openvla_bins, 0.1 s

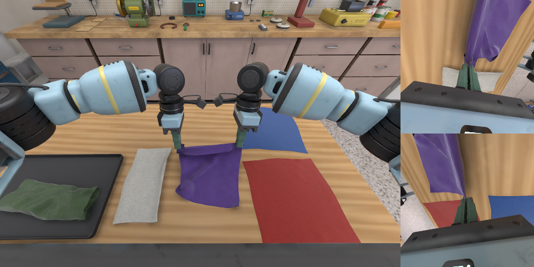R 129 30 511, -5 85 52, 0 -52 85, 3. L -74 36 509, 4 85 53, -1 53 -85, 3. Base. Head 0 49. Camera 1356, 0 -66 -75

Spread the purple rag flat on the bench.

128 125 119 133 128 129 13 128 125 119 136 122 125 13 128 128 128 128 128
